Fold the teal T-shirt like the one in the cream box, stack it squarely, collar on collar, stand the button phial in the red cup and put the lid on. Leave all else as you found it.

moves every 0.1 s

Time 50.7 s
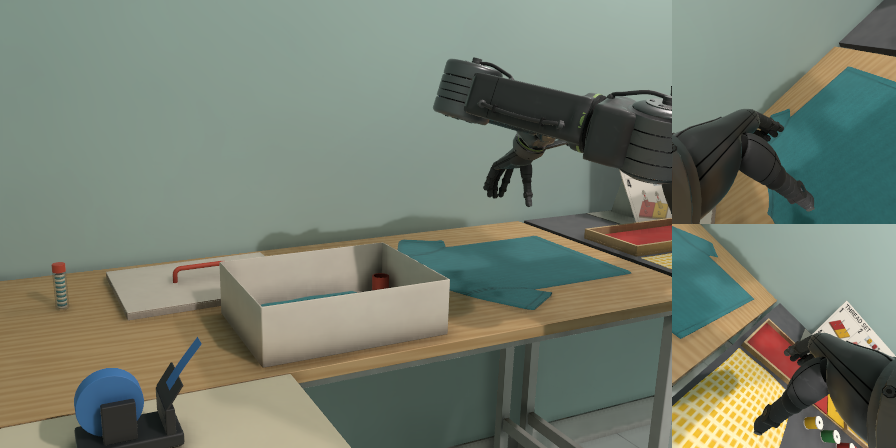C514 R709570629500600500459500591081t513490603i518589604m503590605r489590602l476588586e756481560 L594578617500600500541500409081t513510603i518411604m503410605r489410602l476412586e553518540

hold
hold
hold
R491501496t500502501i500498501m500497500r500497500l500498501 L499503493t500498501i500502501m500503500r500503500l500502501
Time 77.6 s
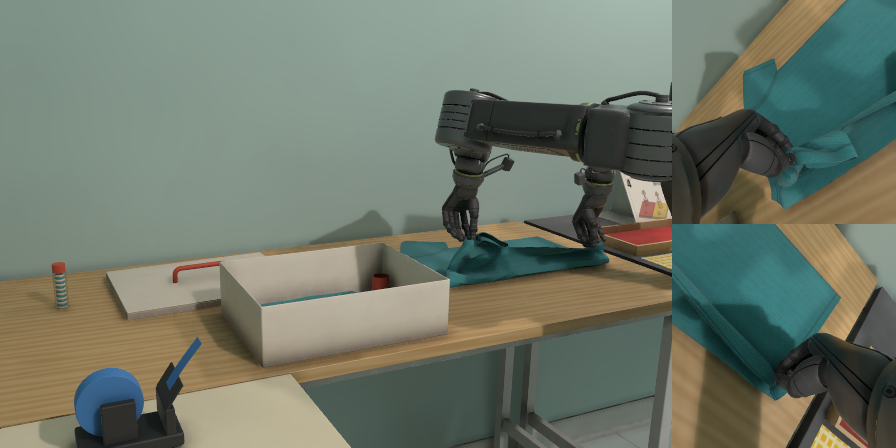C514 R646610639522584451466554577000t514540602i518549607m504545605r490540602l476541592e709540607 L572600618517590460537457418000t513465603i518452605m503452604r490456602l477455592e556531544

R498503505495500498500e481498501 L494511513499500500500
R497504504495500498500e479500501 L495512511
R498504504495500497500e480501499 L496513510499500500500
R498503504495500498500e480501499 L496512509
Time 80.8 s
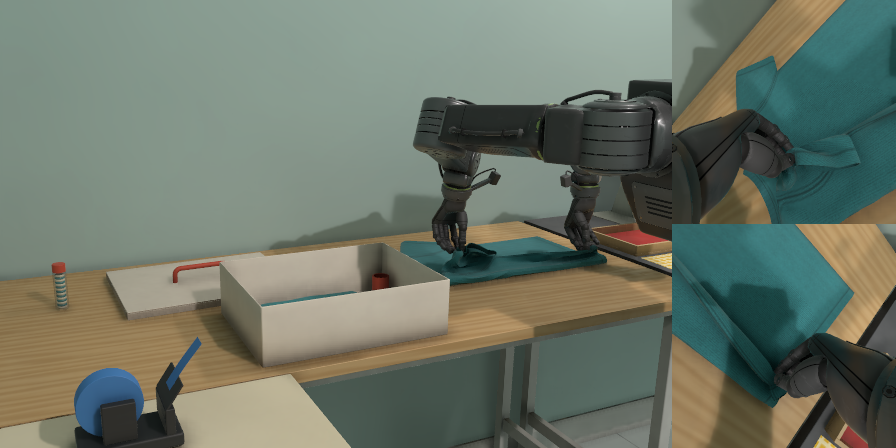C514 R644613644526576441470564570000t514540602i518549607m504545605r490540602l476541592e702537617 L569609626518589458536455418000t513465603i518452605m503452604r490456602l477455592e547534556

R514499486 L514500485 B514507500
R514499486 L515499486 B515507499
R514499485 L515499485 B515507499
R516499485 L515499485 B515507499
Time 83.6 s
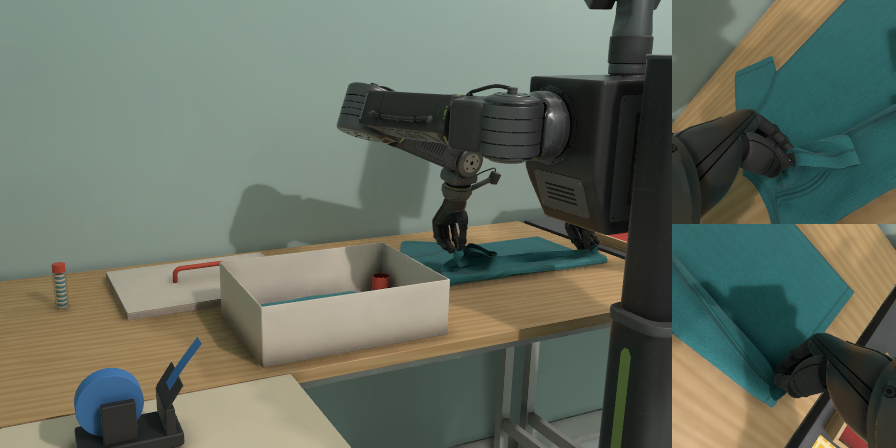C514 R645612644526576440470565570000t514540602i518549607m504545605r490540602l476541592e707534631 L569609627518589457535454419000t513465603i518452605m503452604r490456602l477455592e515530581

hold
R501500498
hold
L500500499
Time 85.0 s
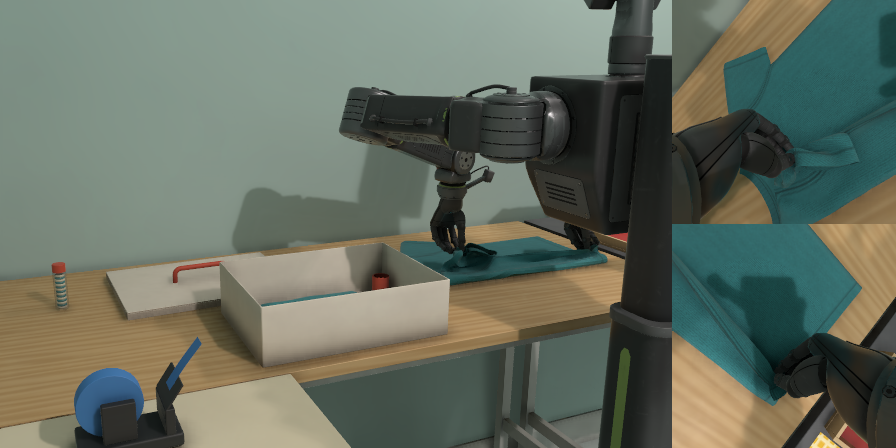C514 R645612644528570435472571565000t514540602i518549607m504545605r490540602l476541592e704534633 L569609627523581446532441426000t513465603i518452605m503453604r490456602l477455592e516532582

R498499500493499497500e486496508 L497501501488500495500e509499509
R498499500493500497500 L497501502488500494500
R498499500493500496500 L497501502487499494500e512502510
R498499500493500496500e485497508 L498501502488500494500e512500509
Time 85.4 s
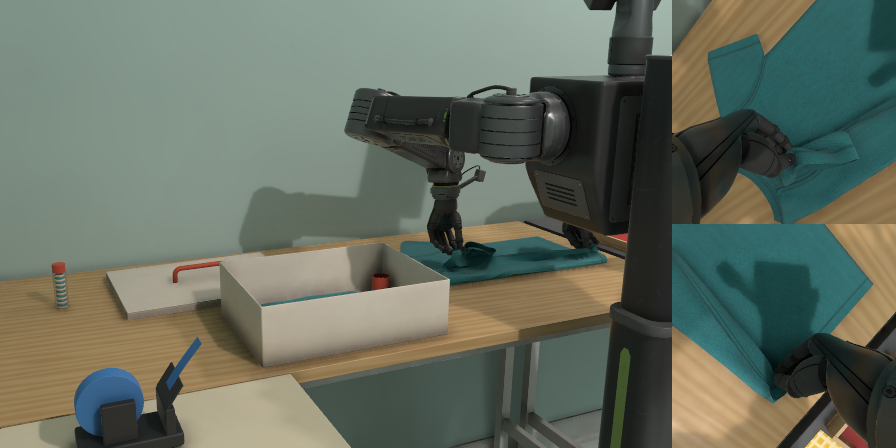C514 R644612644531563429475577558000t514540602i518549607m504545605r490540602l476541592e700533635 L568609627528570435528429436000t513465603i518452605m503453604r490456602l477455592e519533584

R498499499494500497500 L498501501488500495500e514498510
R498499499494500497500e486495507 L497501501489500496500
R499499499495500498500 L498501501490500496500e514502510
R499499500495499498500e488496506 L498501500492500496500
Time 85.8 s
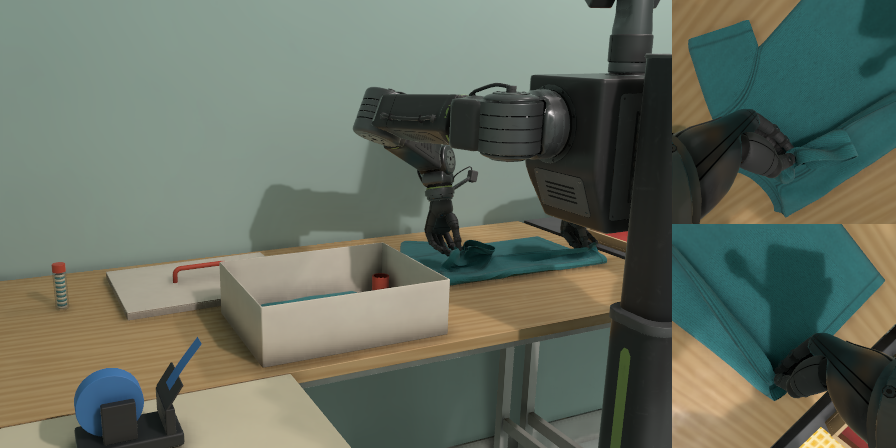C514 R644612644533557424477582552000t514540602i518549607m504545605r490540602l476541592e696532637 L567609628532559426524419446000t513465603i518452605m503453604r490456602l477455592e523533588

R499499500496499498500 L499500500493500497500
Le507501504
R499499499499500499500 L499500499
R500500498
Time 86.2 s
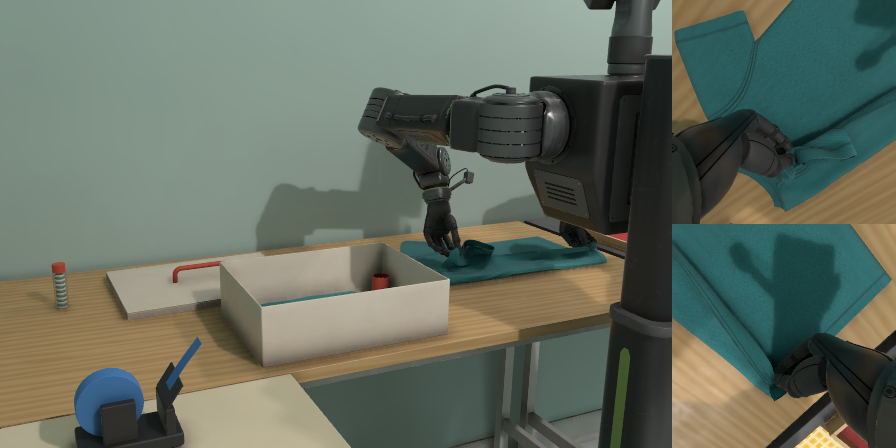C514 R644612644534553423478585549000t514540602i518549607m504545605r490540602l476541592e693531638 L567609628534553422521415451000t513465603i518452605m503453604r490456602l477455592e525533589

hold
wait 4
R499499499 L499499498
hold
hold
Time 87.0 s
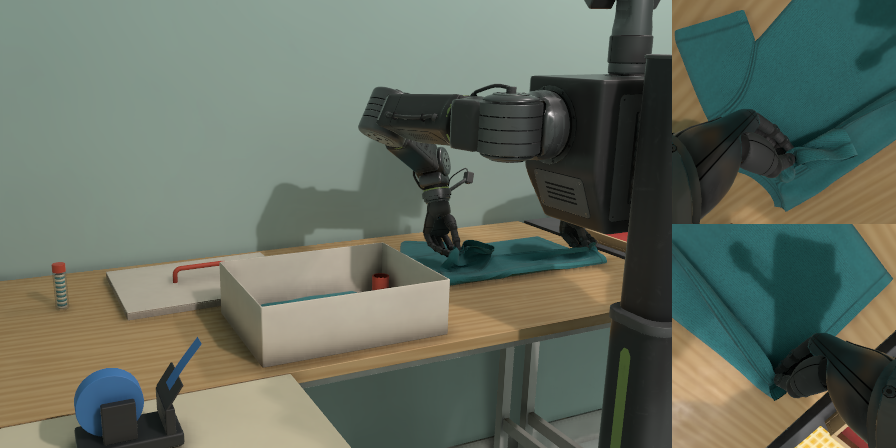C514 R644612644535553423479585549000t514540602i518549607m504545605r490540602l476541592e693531638 L567609628534553422522415451000t513465603i518452605m503453604r490456602l477455592e525533589

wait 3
Rt500507497i499488496l500501500 Lt501491497i499507498
Rt499499499i500494497m500501499r499505501l500505500 Lt501499499i500502499m500498500r499495500l500495501
Rt499489502i500501498m500507500r499512501l500510500 Lt500508501i500494500m500493501r500491500l500491500
Rt498485503i500505499m500509501r500516501l500511500 Lt500513501i500491500m500491501l500489500
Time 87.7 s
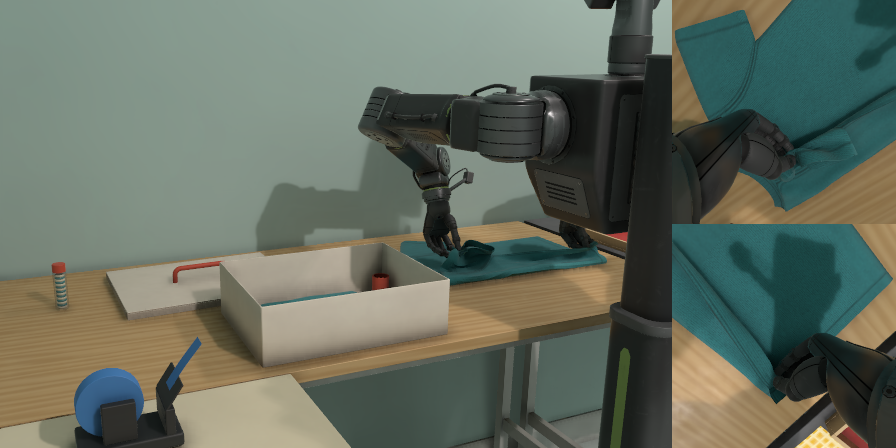C514 R643612644535553423479585549003t513534603i518549605m504549605r489548603l476548592e693531638 L567609628534553422522415451007t513469603i518450605m503448605r489450602l477448592e525533589

Rt499485502i500507500m500508501r501510500l500509500 Lt500513502i500491501r500492500
Rt500492501i500504500r501504499l500506500 Lt500507501i500496501r500494500l500495500
Rt500497500 Li500499500
hold
Rt500501500l501501500
hold
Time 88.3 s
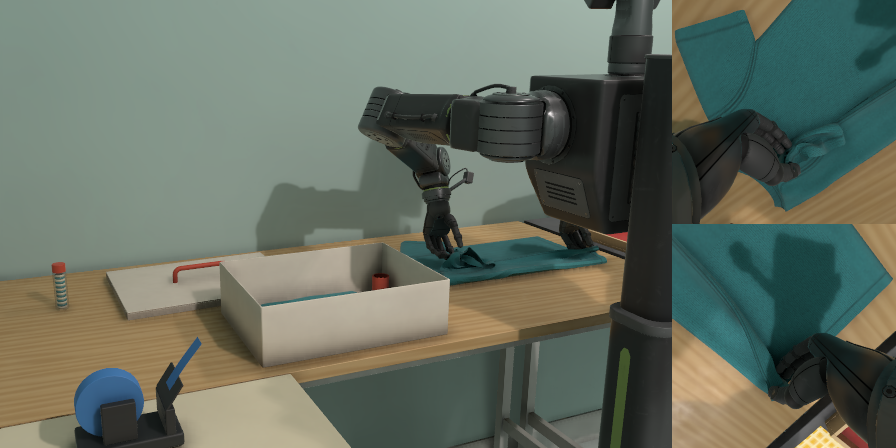C514 R643612644535553423479585549019t513524605i518554605m504555606r490555602l477557592e693531638 L567609628534553422522415451022t513478605i518443605m503443605r490443602l476442592e525533589

R499499500 L499499501
R497498505501500500500 L496499505
R494498510502500501500 L494499510502500500500e508499506
R492497514 L492498514e511494506
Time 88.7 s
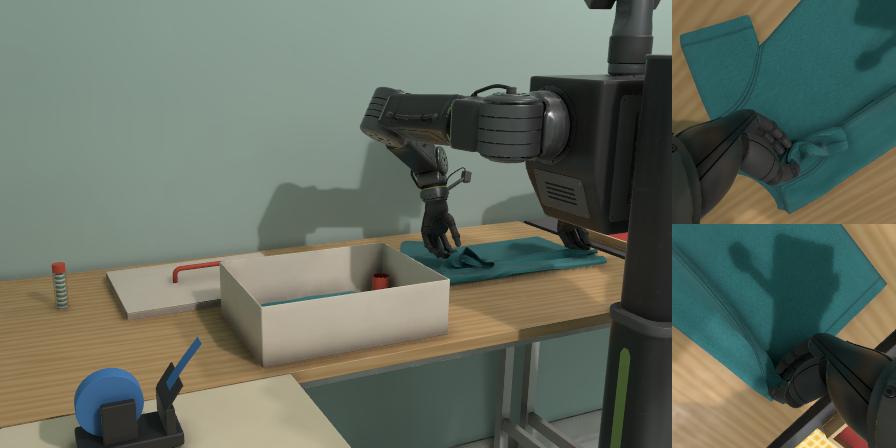C514 R642612647534554423478584550018t513524605i518554605m504555606r490555602l477557592e692531639 L566609630534554423521416451022t513478605i518443605m503443605r490443602l476441592e526533590

R491496516503501502500 L491496517503500501500e511497506
R491495517504501502500 L491495518504500502500e510498505
R491494517505500502500 L491495517506500502500
R491493516507500503500 L491494516508500503500
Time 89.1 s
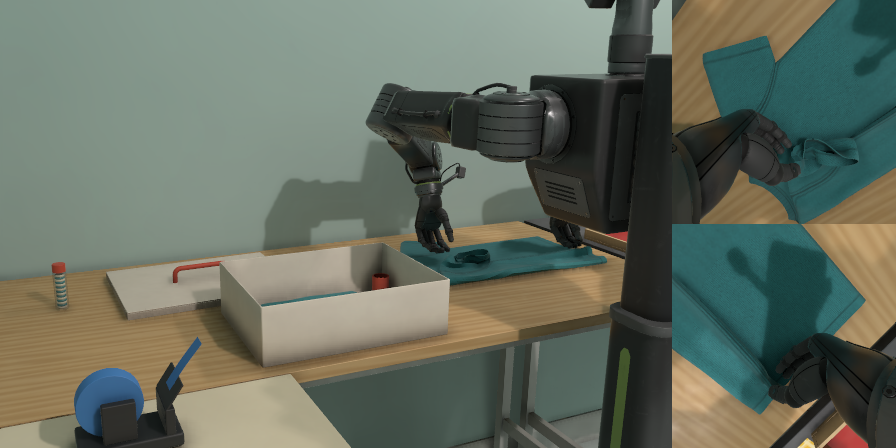C514 R639610653533558426476581553018t513524605i518554605m504555606r490555602l477557592e689531640 L563608637533558425523419447022t513478605i518443605m503443605r490443602l476441592e529532592

R492492516509500504500 L491492515509500504500
R492490515510500504500 L492490514510500504500
R492489514511500504500 L493489513510499504500
R492488513511500504500 L493488513511499504500
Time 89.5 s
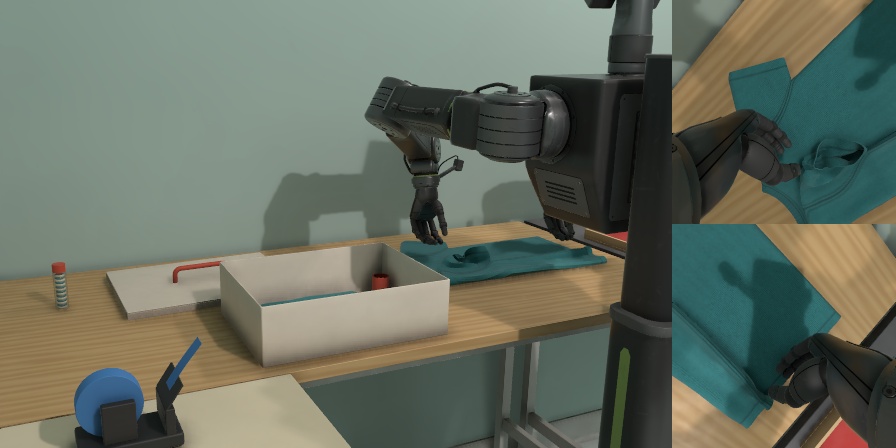C514 R636608659530568433473573562018t513524605i518554605m504555606r490555602l477557592e690529640 L560605642530568433527426438022t513478605i518443605m503443605r490443602l476441592e529529591

R493487512510500504500 L493488511510500505500
R494487510510500504500 L494487509510500504500
R495487508509500504500 L495487507509500504500
R495488506508500504500 L497487505509500503500
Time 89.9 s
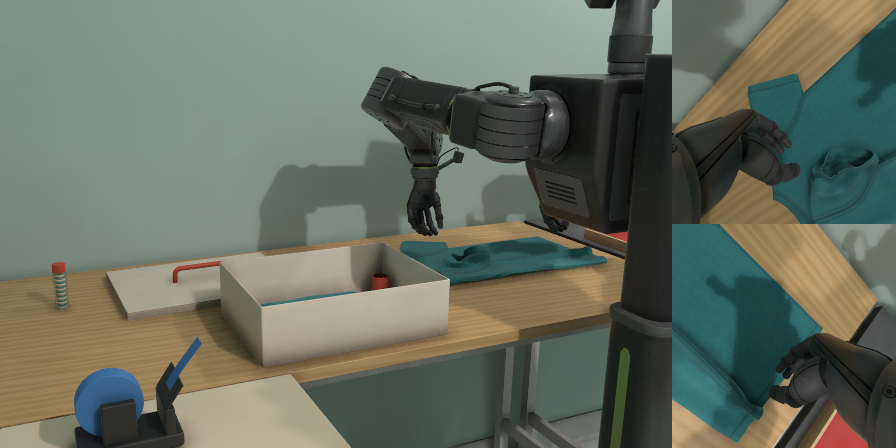C514 R634604663526576441469564570018t513524605i518554605m504555606r490555602l477557592e692526639 L558601646526576441531435430022t513478605i518443605m503443605r490443602l476441592e527524590

R496488504507500503500 L497488503508500503500
R497489503507500503500 L498489502507500503500
R498491502506500502500 L498491501505500502500
hold
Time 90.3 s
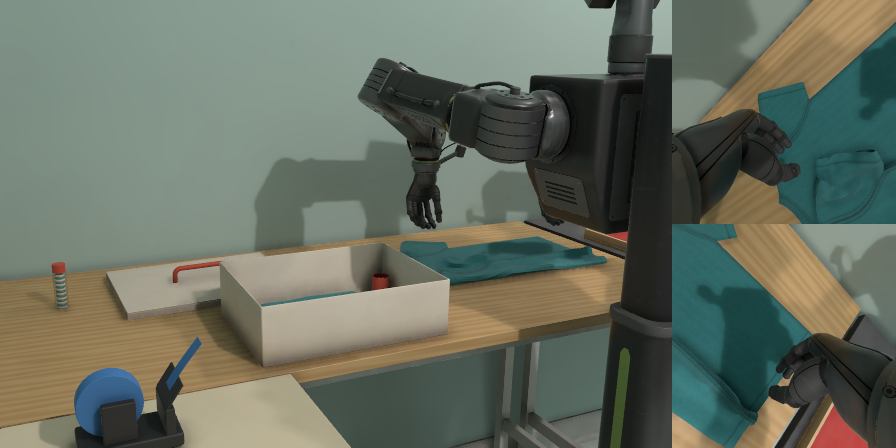C514 R633601664523582447467558575018t513524605i518554605m504555606r490555602l477557592e694525638 L557598648524581447533442425022t513478605i518443605m503443605r490443602l476441592e525520589

L499497499
hold
hold
R498498501502500501500t500495500i500505501m500504500r500504500l500504500 L499499501503500501500t500504500i500496500m500496500r500496500l500495500
R496498503505500502500t500494500i500506501m500505500r500506500l500506500 L497499504505500503500t500507500i500493500m500493500r500493500l500493500
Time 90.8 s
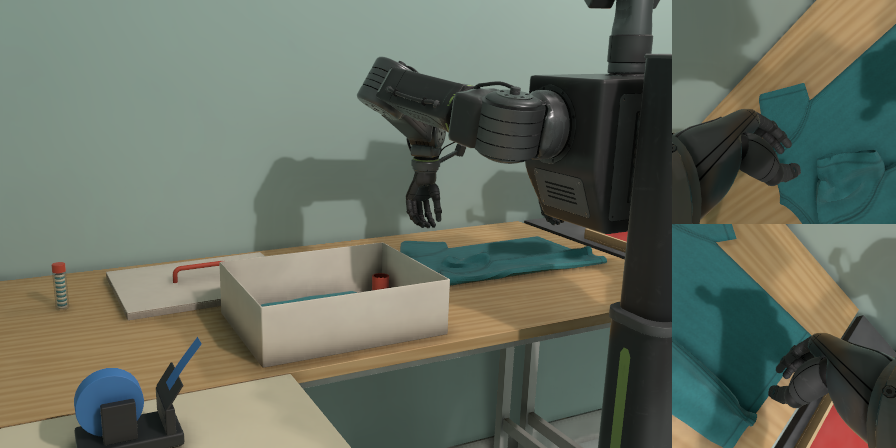C514 R633601665523582448467557575020t513523605i518556605m504556606r490556602l477558592e694525637 L557598648524582448533443425024t513479605i518443605m503442605r490442602l476440592e525520588

R495499505507500503500i500505500 L495499507508500504500
R494499507509500504500l500502500 L494500509509500504500
R493500508510500505500 L494501510511500504500
R492500509511500505500 L494501512512500505500
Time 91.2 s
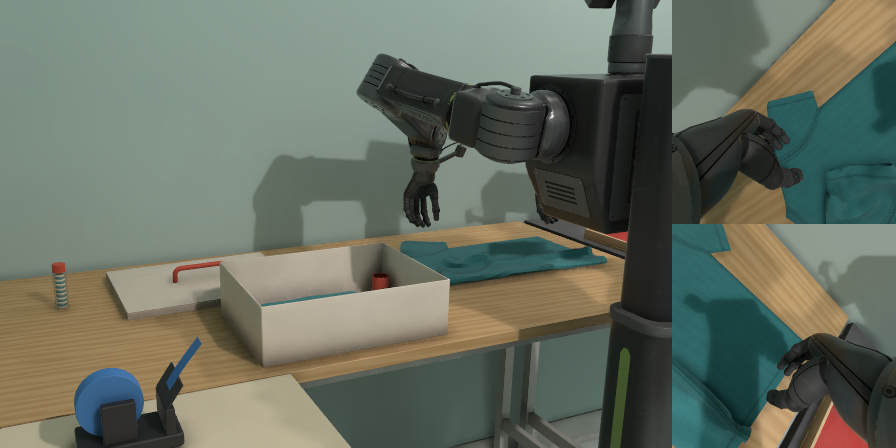C514 R631601668519588456465548580029t513519605i518560605m504560606r490561602l477562592e695525637 L555598651519588456535452420036t513485605i518437605m503436605r490436602l476435592e525518588

R492501510512500505500 L493502514513500506500
R492502511513500506500 L492503515513500506500
R492503512513500506500 L492505515514500506500e498508500
R491503512513500506500e500502500 L492506516514500506500
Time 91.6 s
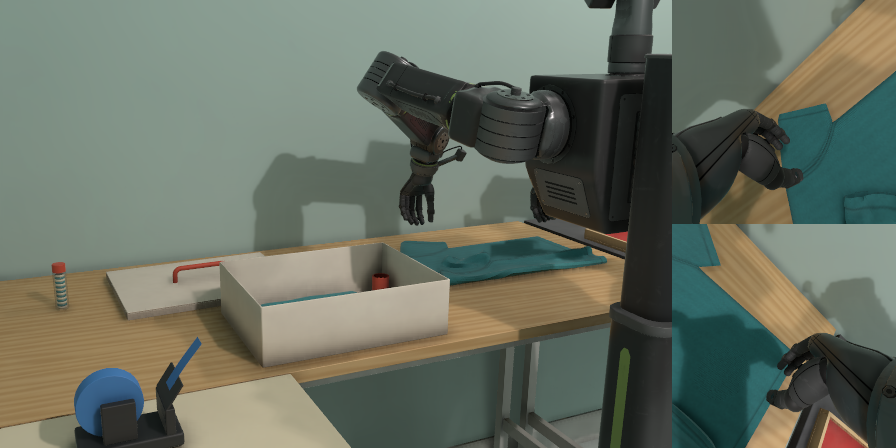C514 R628602672513594469462534586030t513518605i518560605m504560606r490561602l477562592e696526637 L552600657513594470538467413036t513485605i518436605m503436605r490436602l476435592e525518588

R491504512514500506500e499502501 L492507516515500506500e497513500
R491505512514500506500 L492507516514500506500e498514501
R492508512513500506500 L492511516513500506500
R492510511512500505500 L492515515512500505500
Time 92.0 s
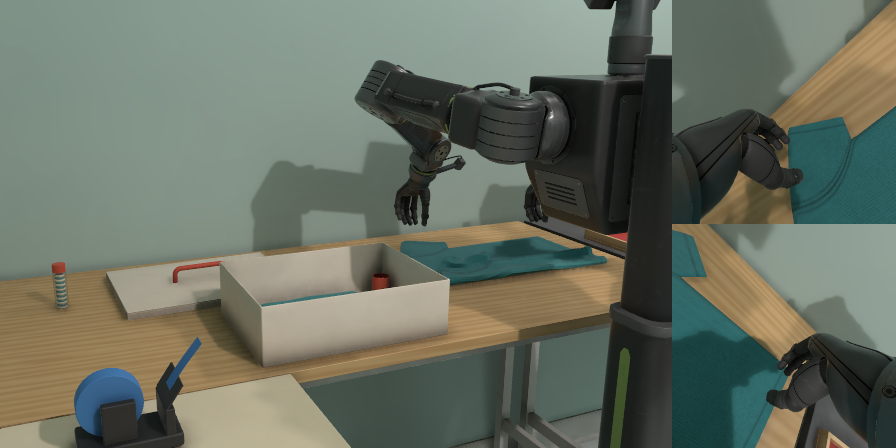C514 R625604677507598484460517590030t513518605i518560605m504560606r490561602l477562592e696527637 L549603664506599485540484410036t513485605i518436605m503436605r490436602l476435592e524522588

R493515511511500505500 L492519515511500504500e503521504
R493520510510500504500 L493522513509500503500e502528504
R494522509509500504500e495512502 L494523511508500503500e503528503
R495520507507500503500e492516503 L495521509507500503500
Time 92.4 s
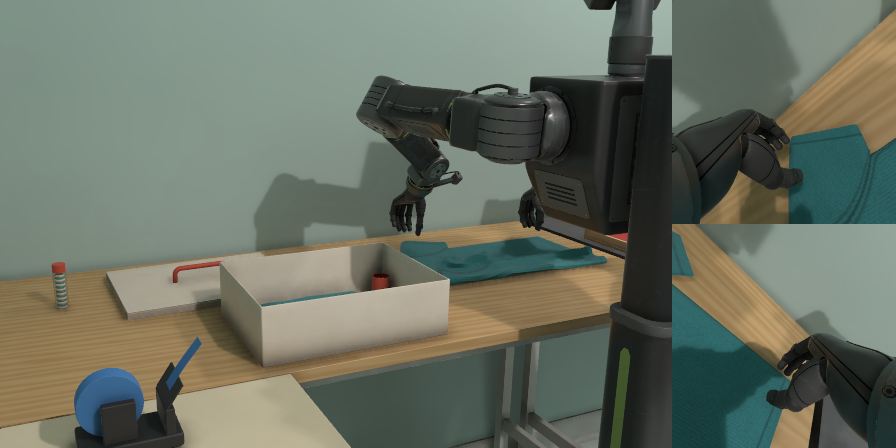C514 R622610682502600496460504591030t513518605i518560605m504560606r490561602l477562592e695531637 L547610669501600496540496408036t513485605i518436605m503436605r490436602l476435592e525529589

R497514504e495511502 L497514506
hold
L499502500
R500499499501500500500
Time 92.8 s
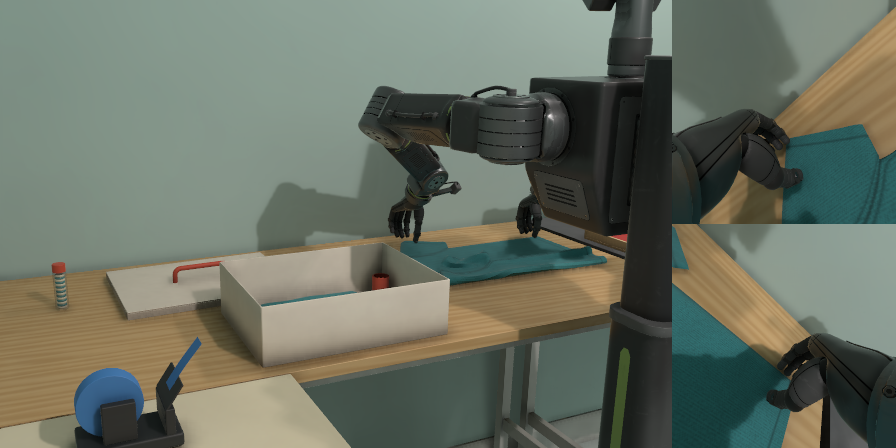C514 R622614683500600499460501591030t513518605i518560605m504560606r490561602l477562592e694534638 L546614671500600500540500408036t513485605i518436605m503436605r490436602l476435592e526533589

hold
hold
hold
R503502499 L502502500
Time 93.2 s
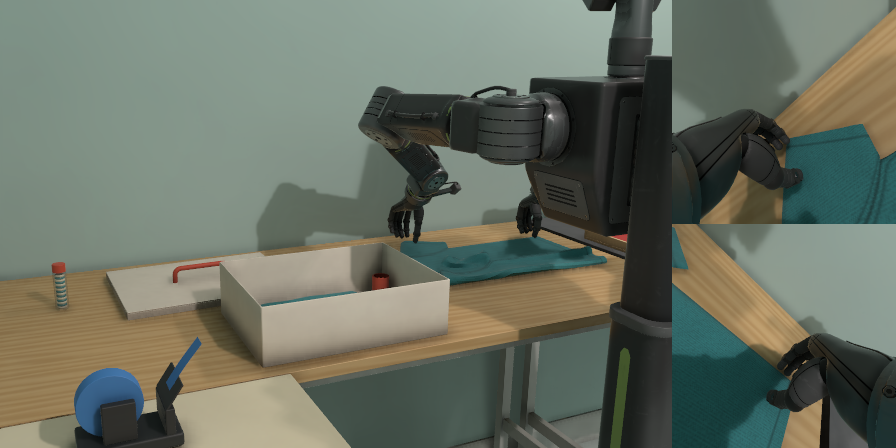C514 R622614683500600500460500591030t513518605i518560605m504560606r490561602l477562592e694534638 L546614671500600500540500408036t513485605i518436605m503436605r490436602l476435592e526533589

R506505500 L504505501e505510503
R509507501 L506507502e505515502
R509507501 L506507502500499500500e505514501
R507505500501501500500 L504505501
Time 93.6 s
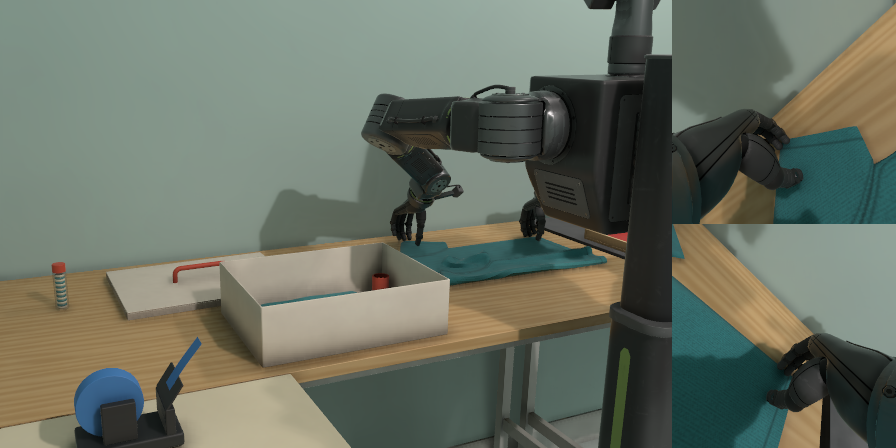C514 R624616684500600500460500591030t513518605i518560605m504560606r490561602l477562592e695535637 L548616672500600500541500409036t513485605i518436605m503436605r490436602l476435592e527537590

hold
hold
R500499499500500500500
hold
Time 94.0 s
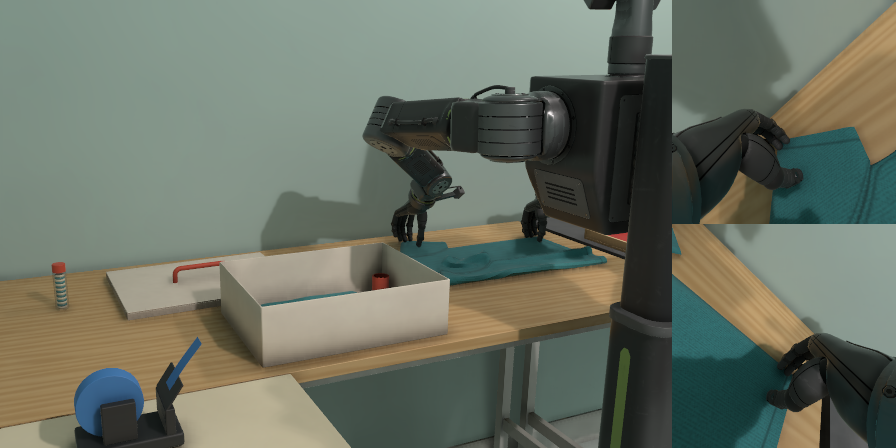C514 R625617684500600500460500592030t513518605i518560605m504560606r490561602l477562592e696535637 L548617672500600500541500409036t513485605i518436605m503436605r490436602l476435592e528538590

hold
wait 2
R499501499 L500501499
R499502499 L500502499
R500503498 L500503498
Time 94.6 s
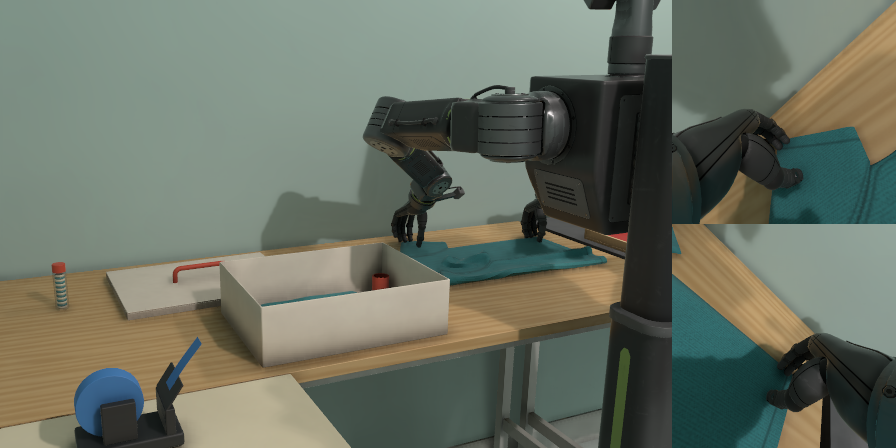C514 R625617684500600500460500592030t513518605i518560605m504560606r490561602l477562592e695535637 L548617673500600500541500409036t513485605i518436605m503436605r490436602l476435592e528538590

R500503498 L499503498
R500503498 L499504498
Rt500503500i500499500m500499500r500495500l500496500 L500504498t500496500i500501500r500505500l501504500
R500502498t501508498i500496499m500497499r500494500l500494500 Lt500491499i500504500m500502500r500506500l501505500
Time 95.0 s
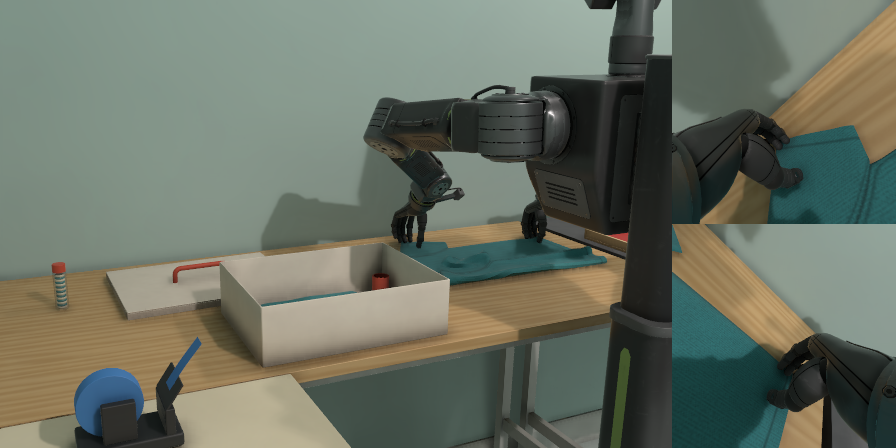C514 R625618684500600500460499592029t512519604i518560605m504560605r490560602l477561592e695536637 L548617672500600500541500409036t513485605i518436605m503436605r490437602l477436592e528538590

R500502497t501514497i500493499m500496499 L500503497t501485497i500507499m500503499
R501503497t501515496i499493498m500496499r500497500 L500503496t501484496i500508499m500504499r500503500l500503500
R501502497i499495499r500498500l500498500 L501503496t501488497i500507499m500504499r500503500l500503500
R501502496i500496500m500497500r500497500l500498500 L501502495i500505499m500504500l500503500
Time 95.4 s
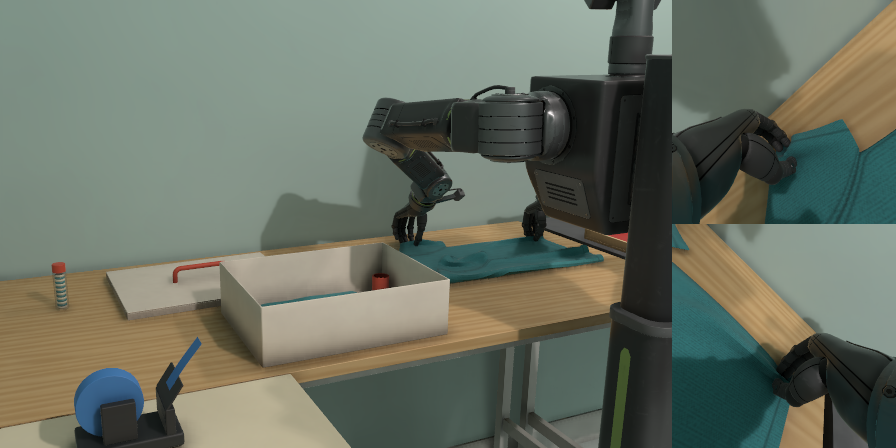C514 R625618683500600500460499592008t514534601i517553604m504555604r490554602l477556592e696536637 L548618672500600500541501409014t514469601i518443604m503440604r490443602l477441592e527538590

R502501496t500503500i500497500l500497500 L502502495t500496499i500505499m500504500r500503500l500503500
R502502496i500497500m500497500r500498500 L502502495l500503500
R502502496t500503500i500497500m500497500r500498500l500498500 Lt500497500i500503500m500503500r500503500
R501502495t500504499i500496499m500497500r500497500l500498500 L501502496t500497500i500503500l500502500
